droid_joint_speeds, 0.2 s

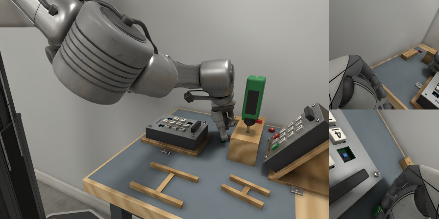R joints 40 40 -64 92 45 -47 -12, 646 -163 894, 19 -24 -95, 38 91 -15, 2, tips 17 37 123, 19 63 124, 7 47 80, -10 44 71. L joints -10 35 -53 130 -22 -53 109, 395 81 980, 21 -69 -69, -92 -38 9, 3, tips 17 -36 122, 18 -65 124, 7 -47 81, -11 -44 71. Torso joints 920. Base. Camera 361 -742 1230, 15 92 -36, 99 -16 1

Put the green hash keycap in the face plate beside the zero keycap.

[0.00, 0.00, 0.00, 0.00, 0.00, 0.00, 0.00, 1.00, 0.000, 0.016, -0.007, 0.000, -0.012, -0.005, 0.000, 0.000, -0.016, 0.000, 0.002, -0.011, 0.00, 0.00, 0.00, 0.00, 0.00, 0.00, 0.00, 0.97, 0.000, 0.000, 0.000, 0.000, 0.000, 0.000, 0.000, 0.000, 0.000, 0.000, 0.000, 0.000, 0.000, 0.000, 0.000, 0.00]
